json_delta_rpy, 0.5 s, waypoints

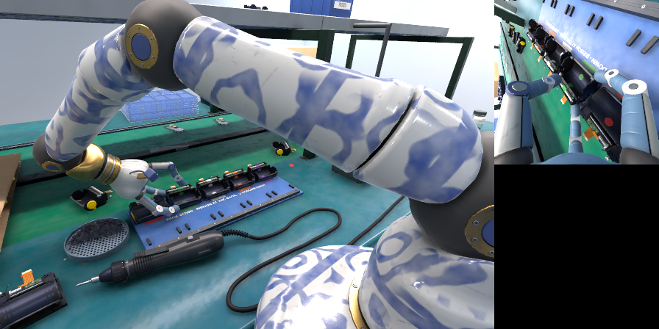R 577 74 42, -4 -77 -63, 5 63 -77, 60, tips 0 -34 146, 36 18 147, -36 18 146. Base. Camera 41 283 399, 69 -57 -44, -63 -78 3

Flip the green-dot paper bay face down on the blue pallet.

{"arm": {"position": {"x": -0.8, "y": -8.6, "z": 19.1}, "rotation": {"roll": 19.1, "pitch": -0.8, "yaw": -0.7}, "grip": 0.32, "thumb": {"thumb_x": 0.0, "thumb_y": -0.1, "thumb_z": -0.1}, "index": {"index_x": -8.4, "index_y": -1.8, "index_z": -1.1}, "middle": {"middle_x": 8.7, "middle_y": -2.4, "middle_z": -1.6}}, "base": {"forward": 0.1, "left": -0.1, "turn_left": 0.0}}
